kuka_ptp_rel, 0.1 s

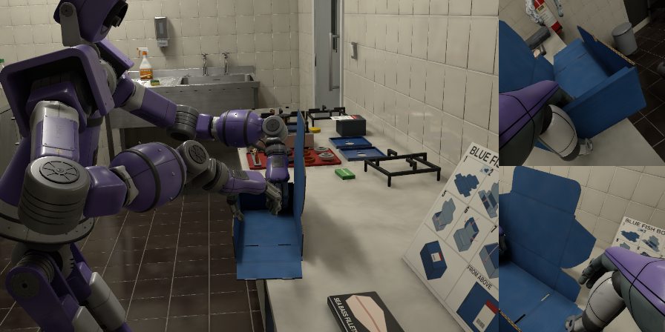R joints 30 72 -34 136 28 -42 65, 415 -173 995, 21 35 -91, 95 14 27, 54, tips 15 13 125, 21 82 125, 4 84 125, -12 83 121. L joints 63 36 -46 71 88 -79 -75, 498 170 880, 0 0 -100, 6 100 0, 19, tips 14 -30 124, 23 -63 125, 4 -65 124, -12 -65 121. Torso joints 494. Base. Camera 334 -1279 1420, 6 96 -28, 100 -8 -4

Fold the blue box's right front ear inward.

R: PTP_REL {A1 -1.22, A2 0.28, A3 1.00, A4 0.86, A5 0.36, A6 -0.56, A7 3.22}
R: GRIP(54.0)
R: SET_thumb({thumb_x 0.3, thumb_y -2.5, thumb_z 0.0})
R: SET_index({index_x 0.0, index_y 2.8, index_z 0.0})
L: PTP_REL {A1 0.02, A2 0.04, A3 0.01, A4 0.13, A5 0.01, A6 -0.04, A7 0.11}
L: GRIP(42.5)
L: SET_index({index_x -1.0, index_y 1.3, index_z 0.6})
L: SET_middle({middle_x 0.0, middle_y 1.6, middle_z 0.2})
L: SET_ring({ring_x 0.0, ring_y -3.3, ring_z 0.0})
